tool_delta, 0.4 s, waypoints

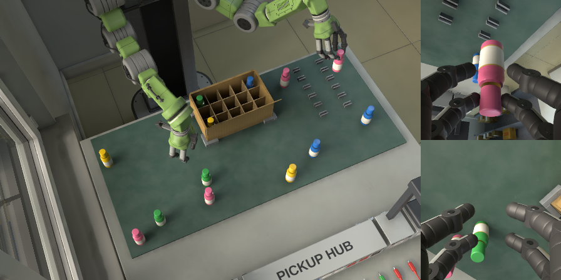R -154 1489 750, -1 100 0, 40 1 92, 31, tips 19 -23 146, 18 23 147, -18 23 147, -18 -23 147. L 382 1415 1090, 41 85 -33, 63 -1 77, 30, tips 18 23 146, 18 -23 146, -18 -17 147, -18 18 147. Base. Camera 1647, -4 88 47, 100 4 0

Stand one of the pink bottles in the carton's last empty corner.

R500500500500500500501t500500500i500500499m500500500r500501500 L485406485499498496499i500501500m500513496r500487496
